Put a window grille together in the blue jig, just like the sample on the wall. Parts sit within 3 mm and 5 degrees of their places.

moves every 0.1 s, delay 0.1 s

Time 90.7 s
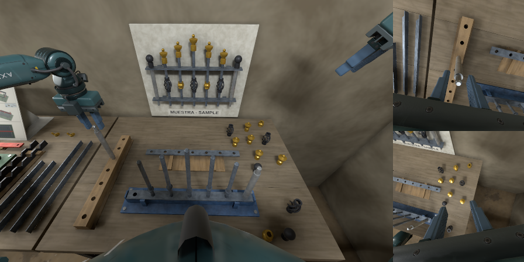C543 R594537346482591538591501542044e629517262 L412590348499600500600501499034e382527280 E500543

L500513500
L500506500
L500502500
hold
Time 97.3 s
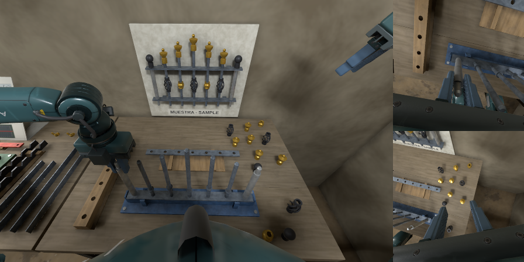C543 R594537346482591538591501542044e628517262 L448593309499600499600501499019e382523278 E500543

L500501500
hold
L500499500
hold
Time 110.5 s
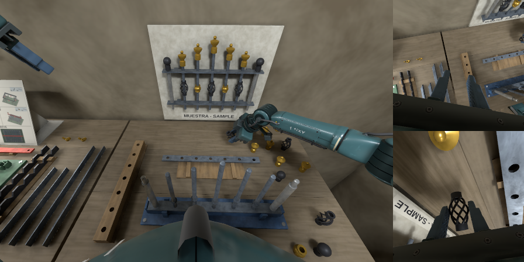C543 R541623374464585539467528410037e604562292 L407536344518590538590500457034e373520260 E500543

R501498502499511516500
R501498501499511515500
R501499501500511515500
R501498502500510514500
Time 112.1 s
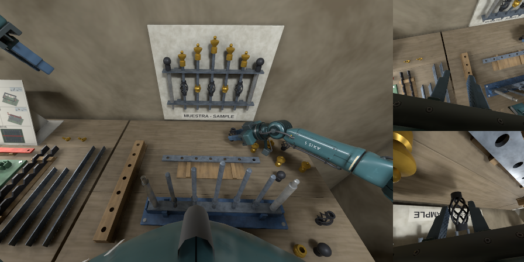C543 R542621375445564553433504426037e610569284 L407536344518591538590500457034e373520260 E500543

Re501498500
R500499500500501502500
R500498500500502503500
hold
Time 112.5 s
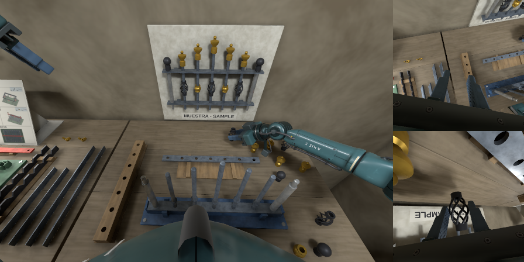C543 R542621375444563554431501427037e610569284 L407536344518591538590500457034e373520260 E500543

hold
R501507500498500498500
R502515500496500497500
R501517500495500496500
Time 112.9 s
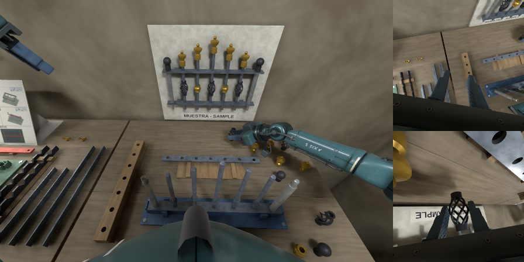C543 R542623376445564554431500428037e609570284 L407536344518591538590500457034e373520260 E500543

R501514500496500497500
R501507501498500498500
R500503500499500499500
R500500500
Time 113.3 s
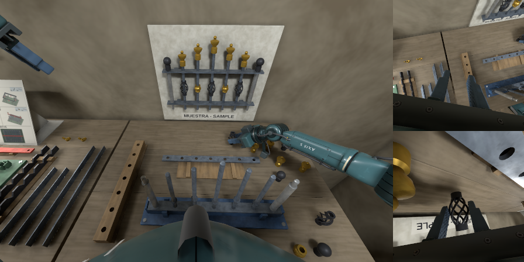C543 R543628376447568550431499428037e607570286 L407536344518591538590500457034e373520260 E500543

hold
hold
R500501500
R500502500
R500503500
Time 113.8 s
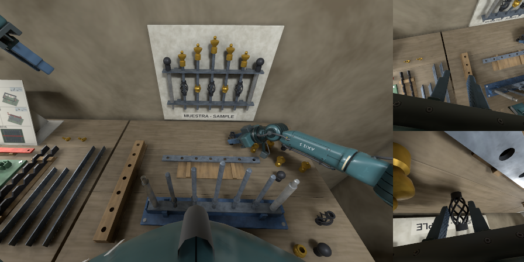C543 R543628376447568550430499428037e607570286 L407536344518591538590500457034e373520260 E500543

R500503500
R500503500
R500503500
R500503500
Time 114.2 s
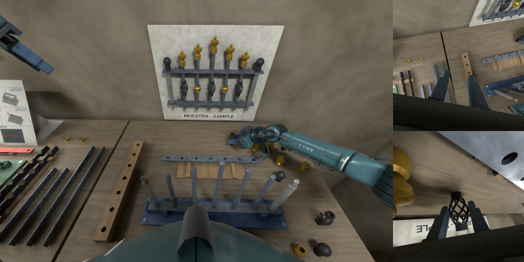C543 R543630376447568550430499428037e607571286 L407536344518591538590500457034e373520260 E500543

R500503499
R500500500
hold
hold
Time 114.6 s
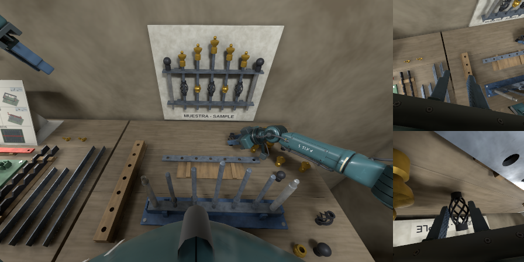C543 R543630376447568551430499428037e607571286 L407536344518590538590500457034e373520260 E500543

hold
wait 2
R500500499500500500521
hold
hold
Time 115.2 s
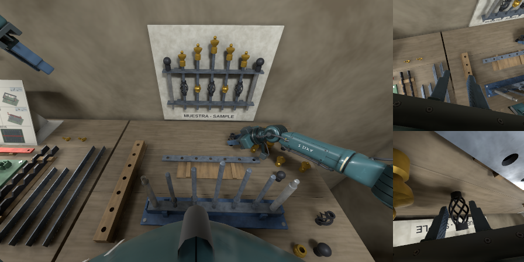C543 R543630376447568550430499428049e607571286 L407536344518591538590500457034e373520260 E500543

hold
hold
R503493498
R505485495
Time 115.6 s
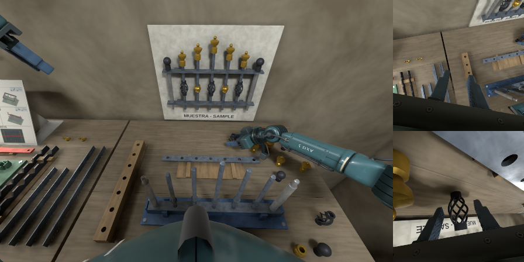C543 R543629375447568550430499428058e607571285 L407536344518591538590500457034e373520260 E500543

R508475493
R509470492
R509472493
R506480494
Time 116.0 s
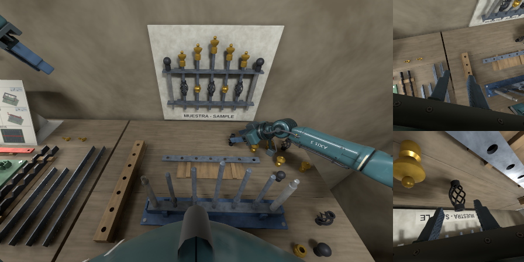C543 R547618372447568551430500428058e614565282 L407536344518590538590500457034e373520260 E500543

R503490496
hold
hold
hold
R500500500500499499500
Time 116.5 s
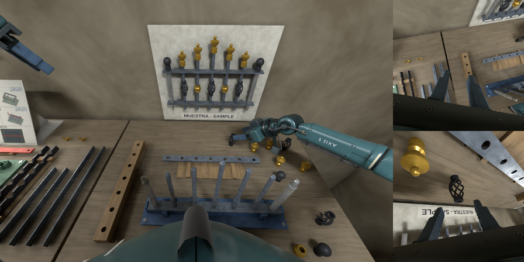C543 R547615371447568550430499428058e615564281 L407536344518591538590500457034e373520260 E500543

R500500500501498498500
R499500500502497497500
R499500499502496497500
R500500499502496497500
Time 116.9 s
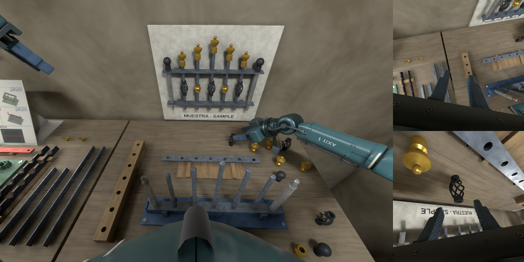C543 R547615371448569550433503425058e615564282 L407536344518591538590500457034e373520260 E500543

R500500500502497497500
R500500500501497497500
R500500499501497497500
R500501499502497497500
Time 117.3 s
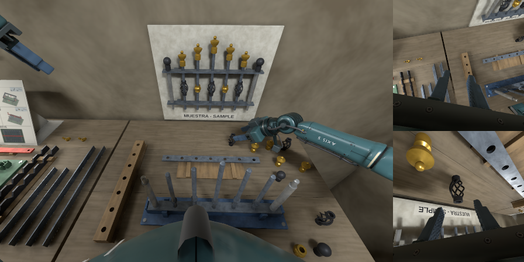C543 R547615371449570549437508423058e615563282 L407536344518591538590500457034e373520260 E500543

R500501499502497497500
R500500500502497497500
R500500500502496497500
R500500499502495496500
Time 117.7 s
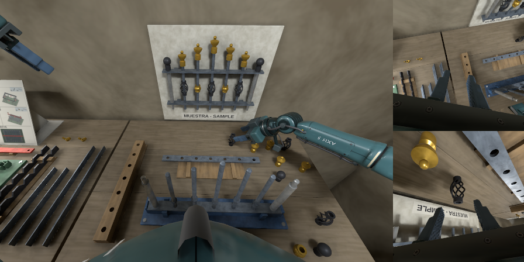C543 R547615371449571549442513420058e615563282 L407536344518591538590500457034e373520260 E500543

R500500499503494494500
R499500499505491491500
R499500499506489489500
R500500498507487488500
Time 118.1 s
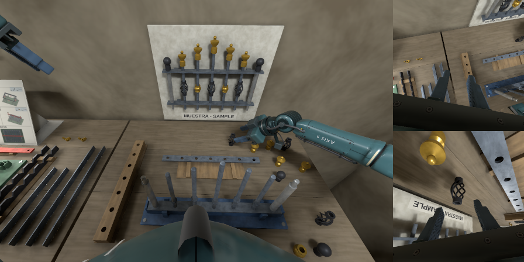C543 R547615370452574547454525415058e614562283 L407536344518591538590500457034e373520260 E500543

R500501498507487488500
R500501498507487488500
R500500498507487488500
R500500498507487488500
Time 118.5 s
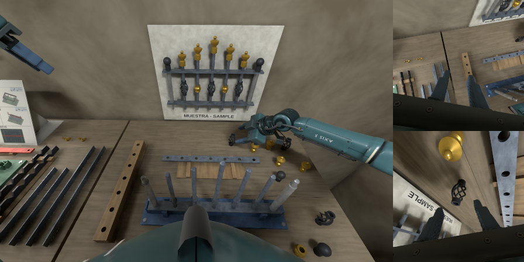C543 R547616369457577546477540411058e614561284 L407536344518591538590500457034e373520260 E500543

R500500499507487488500
R500500499507487488500
R500500499507487488500
R500501499507487488500e499493504
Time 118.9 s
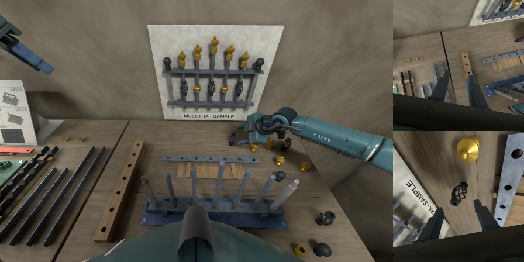C543 R547616369462580547502551414058e613559285 L407536344518591538590500457034e373520260 E500543

R500500499507487488500
R500500499507487488500
R500500498507487488500
R499500499507487488500
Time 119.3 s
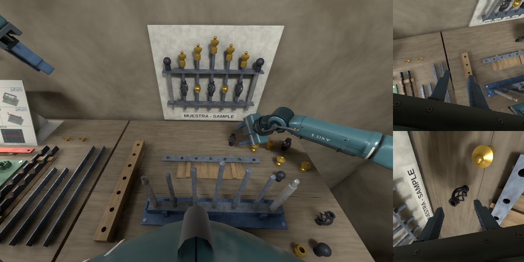C543 R547616368467581549528558423058e613557286 L407536344518591538590500457034e373520260 E500543

R500500499507488487500
R500500499507488488500
R500499499506488489500
R500500499504492493500
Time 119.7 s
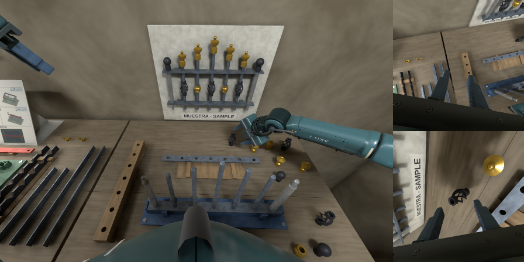C543 R547616368472581551551558436058e613556287 L407536344518591538590500457034e373520260 E500543

hold
hold
hold
R500500500503495495500
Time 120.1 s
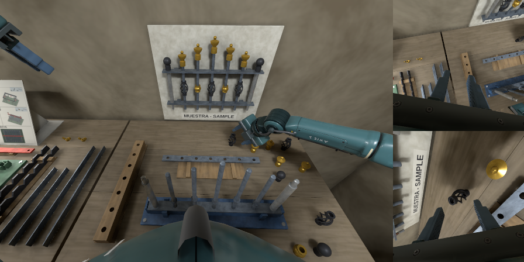C543 R547616368473581552554557438058e613556287 L407536344518591538590500457034e373520260 E500543

R500500500505490490500
R499499499507487488500
R499500499507487488500
R500499499507487488500
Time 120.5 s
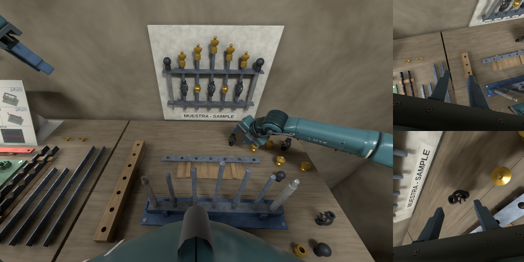C543 R547616367477580555571552454058e613555288 L407536344518591538590500457034e373520260 E500543

R500499499507487487500
R500499499507487487500e500494502
R499500500507487488500
R499500500507487488500
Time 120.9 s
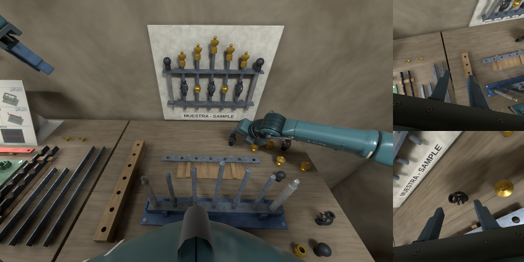C543 R546615367481578559587541474058e613553289 L407536344518591538590500457034e373520260 E500543

R499500499507487488500
R500499499507487488500
R500499499506487488500
R499499500507487488500
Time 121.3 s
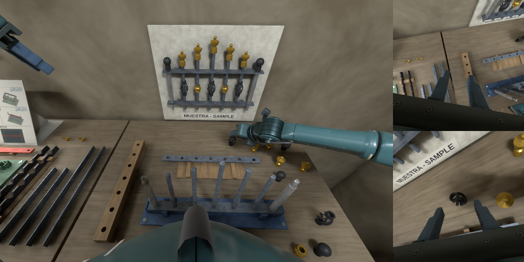C543 R546615367482575563596526495058e613552289 L407536344518591538590500457034e373520260 E500543

R499499500507488489500
R499500499504491492500
R500499500502496496500
R500500500501498498500
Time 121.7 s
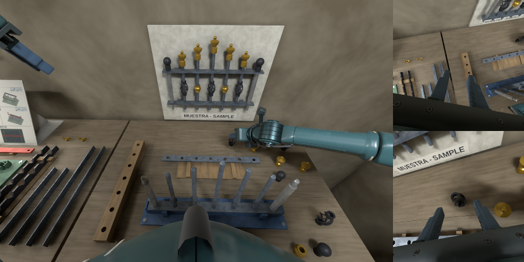C543 R546615367483573566598514509058e613552289 L407536344518590538590500457034e373520260 E500543

R500501500501498498500
R500500500501498498500
R499500500501498498500
R499500499501498498500
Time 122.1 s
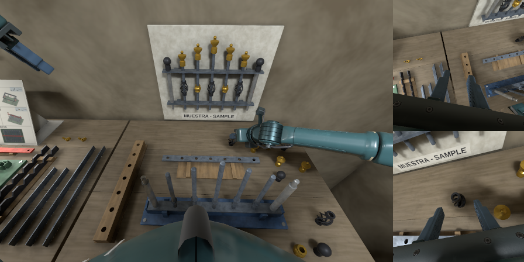C543 R546615367483572567599511512058e613552289 L407536344518591538590500457034e373520260 E500543

R500500499501498498500
R501500500501498498500
R500499501501498498500
R500500501501498498500e500496501
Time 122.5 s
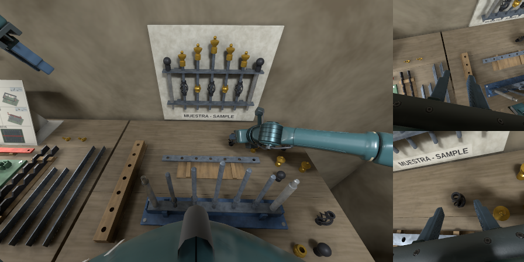C543 R546615367483572568598508516058e613552289 L407536344518591538590500457034e373520260 E500543

R500500500502498498500
R500500500502498498500
R500500499501498498500
R500500500501498498500
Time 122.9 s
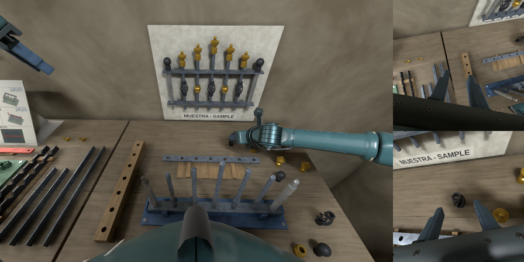C543 R546615366483571569598505519058e613551289 L407537344518591538590500457034e373520260 E500543

R500499500501498498500
R499500500501498498500
R499500500501498498500
R500500500501497498500
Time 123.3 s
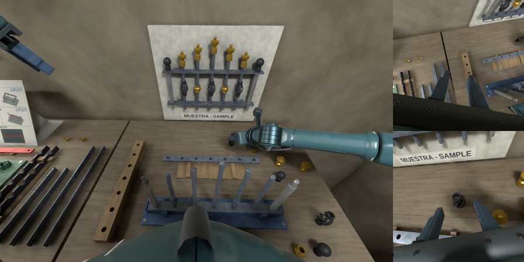C543 R545615366483570569598502522058e613551289 L407537344518591538590500457034e373520260 E500543

hold
R500500500501499499500
hold
hold
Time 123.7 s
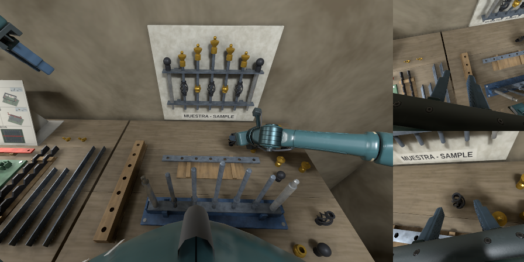C543 R545615366483570570597500524058e613551289 L407537344518591538590500457034e373520260 E500543

hold
R498507505
R496514511
R495521517
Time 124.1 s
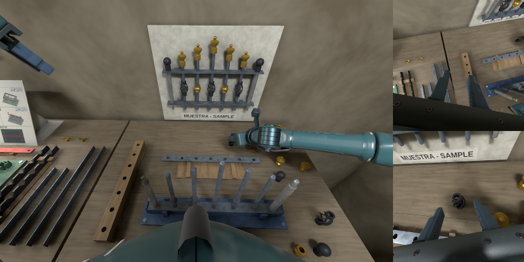C543 R545618369483570570597500524058e611553290 L407536344518590538590500457034e373520260 E500543

R494524518
R495522516e484510511
R496518512
R498514509
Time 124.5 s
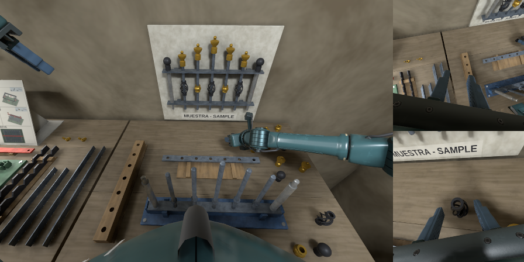C543 R543627375483570570597500524058e604557295 L406536344518591538590500457034e373520260 E500543

R498513506
R499508504
hold
hold
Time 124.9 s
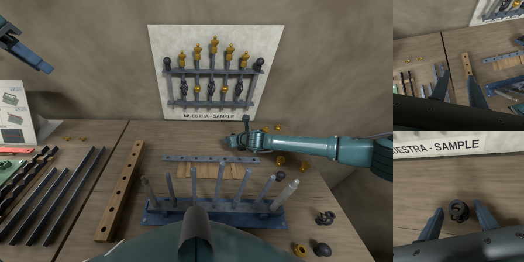C543 R542630377483570570597500524058e602559295 L407536344518590538590500457034e373520260 E500543

hold
R500500500500500500460
R500500500500500500460
R500500500500500500460
R500500500500500500460
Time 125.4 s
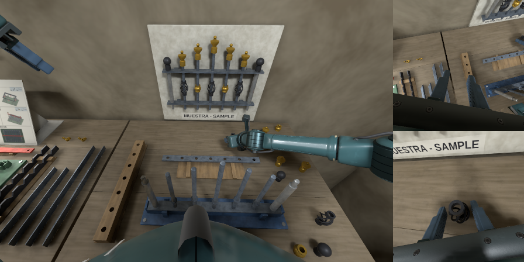C543 R542630377483570570597500524038e602559295 L407536344518591538590500457034e373520260 E500543

R500500500500500500462
hold
R500495500
R500486500
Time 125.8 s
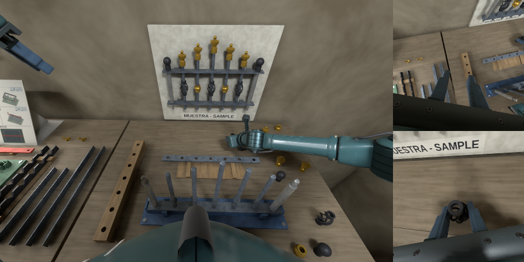C543 R542630377483570570597500524033e602559295 L407536344518591538590500457034e373520260 E500543

R497474497
R492465490e508480500
R485461482
R478462473
